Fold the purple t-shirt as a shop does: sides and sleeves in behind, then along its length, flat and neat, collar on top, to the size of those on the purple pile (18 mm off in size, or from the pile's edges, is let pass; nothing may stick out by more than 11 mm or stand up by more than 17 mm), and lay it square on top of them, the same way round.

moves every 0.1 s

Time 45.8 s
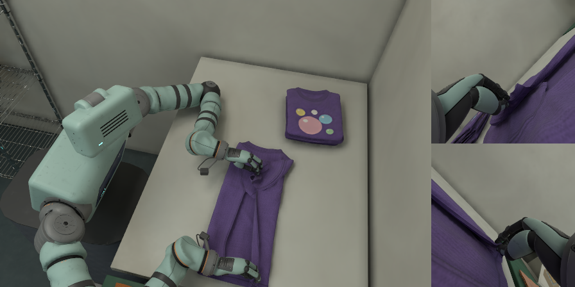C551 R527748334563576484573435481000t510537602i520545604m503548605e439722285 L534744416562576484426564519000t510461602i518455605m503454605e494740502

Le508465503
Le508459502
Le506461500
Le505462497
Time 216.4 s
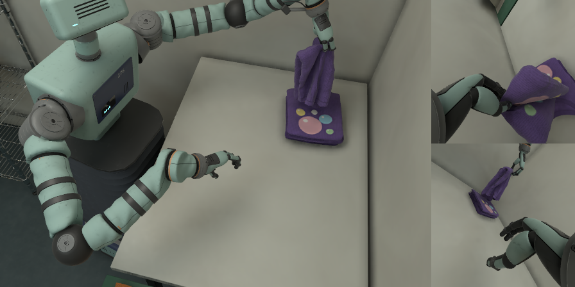C551 R508716399531594515585466541049t513509605i518570605m503570605e420699336 L584672483533588534464478591001t514465603i519451605m503452604e519671525

L504498519503512501500
L504498519503511501500
L504498519503510501500
L504498518504509500500
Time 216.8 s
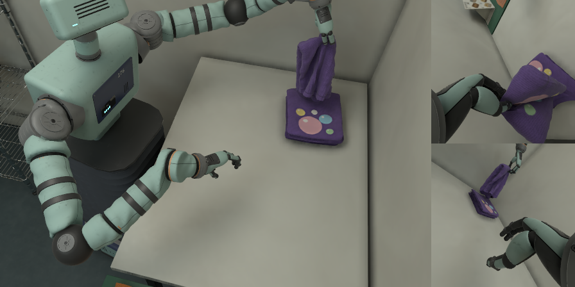C551 R508716400531594515585466541049t513509605i518570605m503570605e420699336 L587672492537587532480474594001t514465603i519451605m503452604e518670527

L504499518504509500500
L504499518504509500500
L503499517503509500500
L503499517503509500500
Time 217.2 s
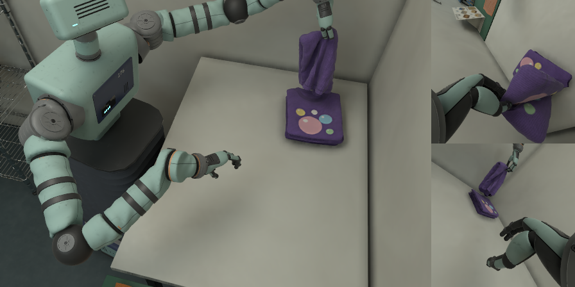C551 R508716400531594515585466541049t513509605i518570605m503570605e420699336 L589672500541586531494469595001t514465603i519451605m503452604e518669528

L503498517504508500500
L503498516504508500500
L503499516503507500500
L503500516503505500500
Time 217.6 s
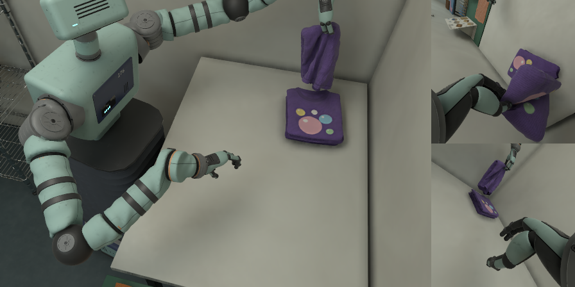C551 R508716400531594515585466541049t513509605i518570605m503570605e420699336 L592673507544585530505465593001t514465603i519451605m503452604e517666528

L502500515503504500500
L502501514503504500500
L502501513503503499500
L502501512502502499500
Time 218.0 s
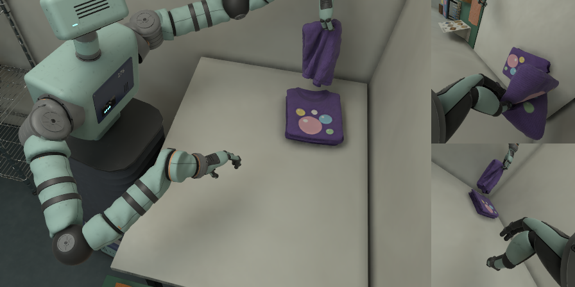C551 R508716400531594515585466541049t513509605i518570605m503570605e420699336 L594674513546583531509461592001t514465603i519451605m503452604e517664527

L501502512502502500500
L501502511502502500500
L501502509502502500500
L500501508502502499500
